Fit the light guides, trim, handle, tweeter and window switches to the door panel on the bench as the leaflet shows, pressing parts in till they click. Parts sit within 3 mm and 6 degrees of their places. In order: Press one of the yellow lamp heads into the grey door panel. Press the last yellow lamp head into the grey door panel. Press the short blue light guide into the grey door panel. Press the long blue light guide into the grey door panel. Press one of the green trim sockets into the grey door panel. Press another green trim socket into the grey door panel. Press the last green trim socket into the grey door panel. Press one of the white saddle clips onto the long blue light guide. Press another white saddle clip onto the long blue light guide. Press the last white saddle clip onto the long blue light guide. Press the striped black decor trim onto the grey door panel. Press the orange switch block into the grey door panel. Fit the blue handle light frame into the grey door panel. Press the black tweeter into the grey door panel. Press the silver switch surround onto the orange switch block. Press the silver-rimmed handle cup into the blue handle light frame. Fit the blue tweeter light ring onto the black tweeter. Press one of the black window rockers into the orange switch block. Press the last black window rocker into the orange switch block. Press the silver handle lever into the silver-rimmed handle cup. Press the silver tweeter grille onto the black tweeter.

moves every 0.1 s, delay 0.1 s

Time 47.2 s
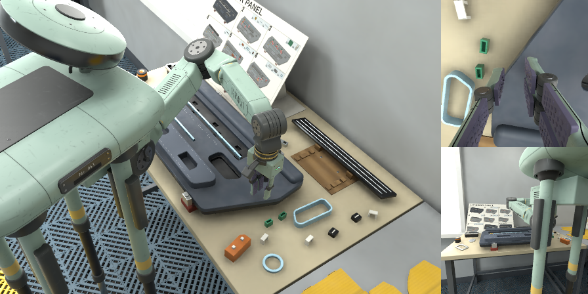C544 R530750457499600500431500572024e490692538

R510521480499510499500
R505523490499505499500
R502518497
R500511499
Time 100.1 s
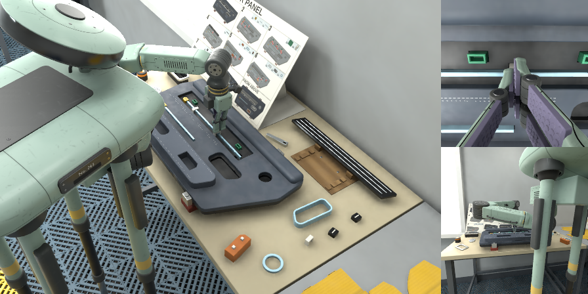C544 R499755535500600500554500416000e411705554

R500508500
R500509500
R500509500
R500510500
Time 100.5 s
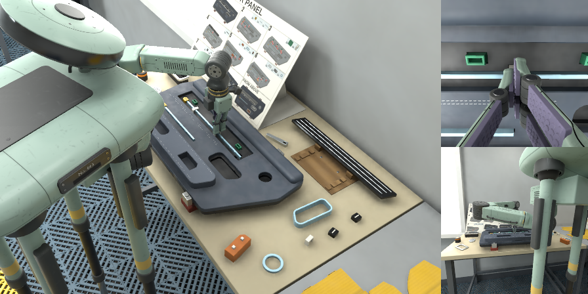C544 R499757535500600500554500416000e411706554

R500507500
R500502500
R500500500
hold
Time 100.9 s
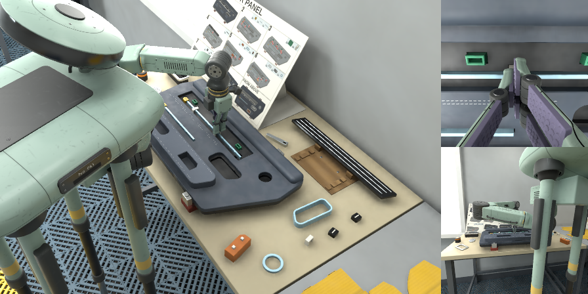C544 R499757535500600500554500416000e411706554

hold
R500492500
R501485498500500500518
R505482492
R510485484500499500500
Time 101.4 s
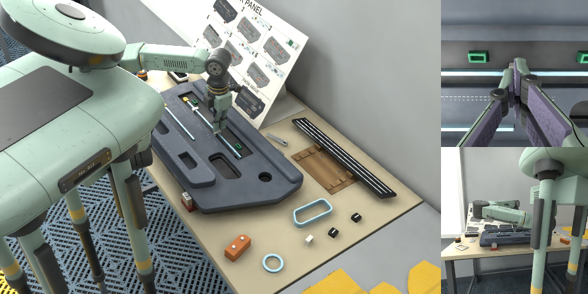C544 R499754535500600500554500416000e411704554

R517491473500498500500
R523496462500498500500
R529500453500497500500
R532500449500497500500e554486502
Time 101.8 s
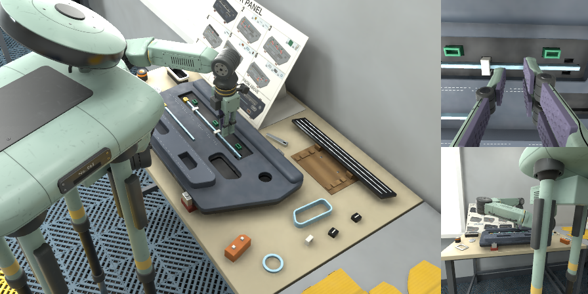C544 R505749524500600500555500417024e421698555

R532500447499497500500e558488498
R532500446499497500500e561487493
R533500447500496499500e561486488
R533500446500496499500
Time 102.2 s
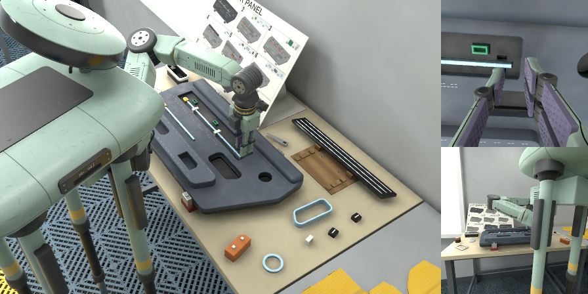C544 R519749502499600500559501419024e446692554

R533500445499497499500e564502482
R533500447499497499500e562508479
R533500447499497500500e560504472
R533500447500497500500e554496467
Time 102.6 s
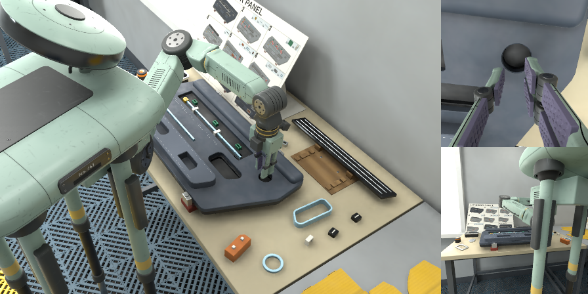C544 R534749479500600500563500423024e474690546

R533500446500496499500e551495462
R533501447500496499500
R533504447499497499500
R532508449499497499500
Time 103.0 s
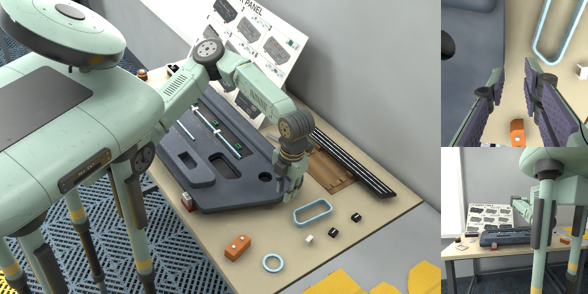C544 R548749456499600501567501426024e497689530

R528516454500497499500
R524522462500498499500
R517521475499498499500
R510514486
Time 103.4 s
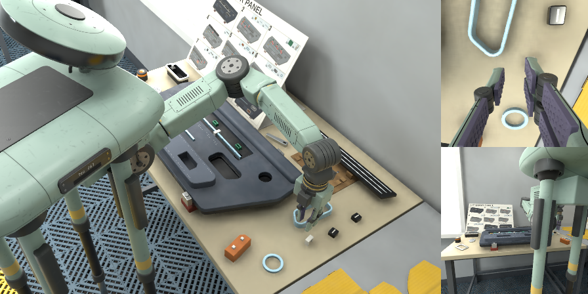C544 R560756436499600501570501429024e512691512

R505507495
R502503499500500499500
hold
hold
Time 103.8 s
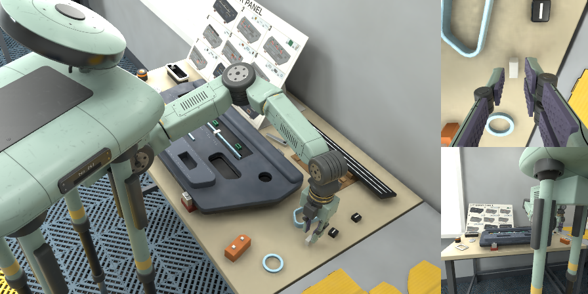C544 R562759432499600500571500430024e514693509

hold
hold
R500504500
R501508500
